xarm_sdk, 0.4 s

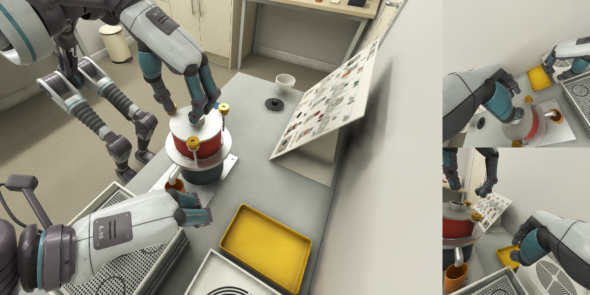R 857 -357 180, 15 46 -88, 69 58 43, 15, tips 21 40 153, 30 76 154, 6 75 154. L 760 -212 284, 0 0 -100, -99 -16 0, 38, tips 22 -29 153, 34 -87 155, 9 -87 154. Base. Camera 978 -442 540, -31 55 -77, 86 50 1
right.set_servo_cartesian([856.9, -357.1, 179.8, 154.1, -13.3, 136.6])
right.set_gripper_position(105)
right.move_thumb(21.4, 40.3, 153.4)
right.move_index(29.7, 75.6, 154.2)
right.move_middle(6.0, 75.3, 154.1)
left.set_servo_cartesian([759.6, -212.1, 284.3, -179.8, 0.0, -81.0])
left.set_gripper_position(274)
left.move_thumb(21.6, -28.6, 153.2)
left.move_index(33.5, -87.4, 154.6)
left.move_middle(9.0, -87.1, 154.1)
base.move(0.0, 0.0, 0.0)

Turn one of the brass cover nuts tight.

right.set_servo_cartesian([856.7, -357.1, 180.0, 154.1, -13.3, 136.6])
right.set_gripper_position(106)
right.move_thumb(21.6, 40.3, 153.4)
right.move_index(29.7, 75.5, 153.9)
right.move_middle(6.0, 75.6, 154.4)
left.set_servo_cartesian([776.0, -220.9, 266.9, -179.3, 0.2, -63.4])
left.set_gripper_position(275)
left.move_thumb(21.7, -28.4, 153.2)
left.move_index(33.5, -86.8, 154.6)
left.move_middle(9.0, -87.2, 154.0)
base.move(0.0, -0.1, 0.0)
